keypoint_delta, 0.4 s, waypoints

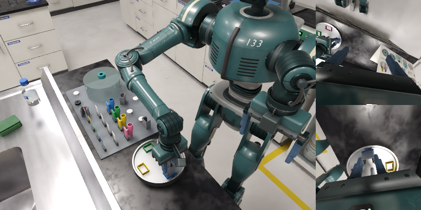R 21 727 481, 0 100 -1, -83 -1 -56, 33. L 248 472 374, 0 100 0, 68 0 -73, 110. Base. Camera 797, -2 67 74, 100 3 0

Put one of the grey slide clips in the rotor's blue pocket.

R500503500472500482527500518 B500500500
